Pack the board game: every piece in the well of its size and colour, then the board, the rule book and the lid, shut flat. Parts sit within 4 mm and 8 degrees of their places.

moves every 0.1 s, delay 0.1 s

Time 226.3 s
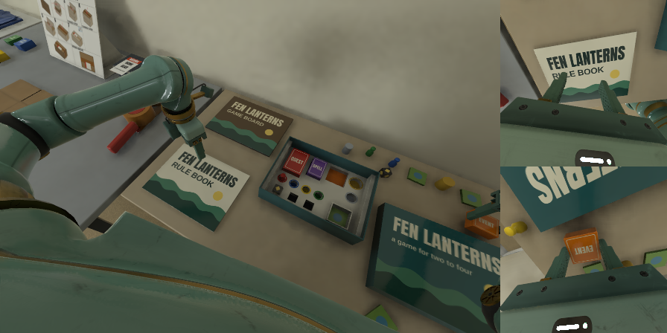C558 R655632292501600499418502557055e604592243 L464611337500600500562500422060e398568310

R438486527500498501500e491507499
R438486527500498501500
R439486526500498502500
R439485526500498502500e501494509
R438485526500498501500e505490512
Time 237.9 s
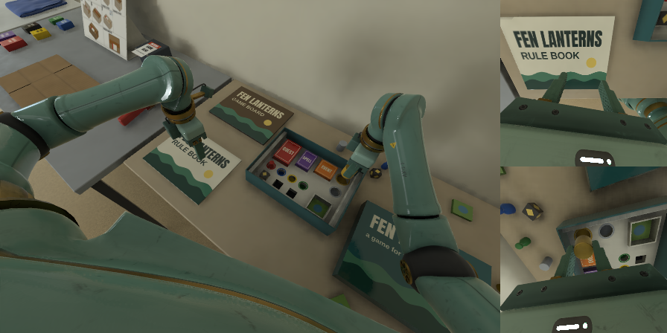C558 R575624327500600500439499421032e582595260 L464611337500600500562500422060e398568310

R501514500e493505497
R500517500499500501500e490506496
R500516499
R500513499
R500511500
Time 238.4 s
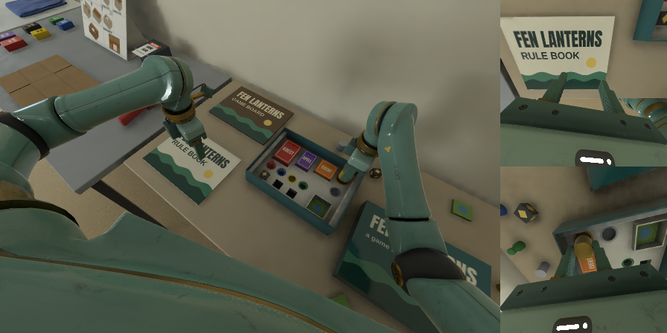C558 R575630327498600498439498421032e578597259 L464611337500600500562500422060e398568310

R500511500
R500511499
R500506499
hold
hold
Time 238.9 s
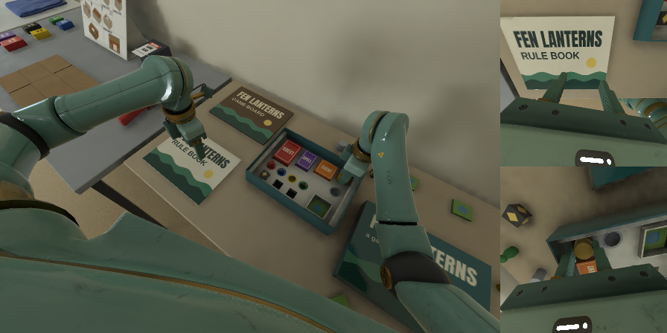C558 R575636327499600499438498421032e574599257 L464611337500600500562500422060e398568310

R500500500500500500510
R500500500500500500506
hold
hold
R500498500
